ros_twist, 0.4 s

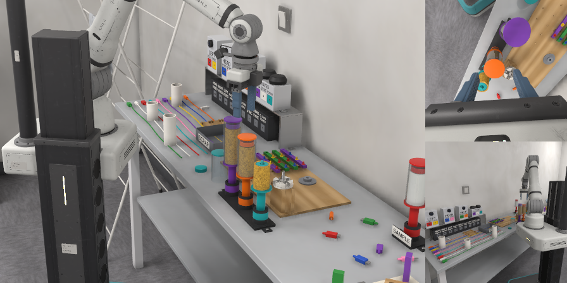R -122 -501 299, 1 0 -100, 90 -44 0, 60. Base. Camera -1940 -694 919, 92 14 -36, 15 -99 0

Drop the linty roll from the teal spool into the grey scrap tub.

twist: {linear: {x: -0.170, y: -0.111, z: -0.071}, angular: {x: 0.00, y: 0.00, z: 0.00}}
gripper: {position: 0.060}
cmd_vel: {linear: {x: 0.000, y: 0.000}, angular: {z: 0.000}}
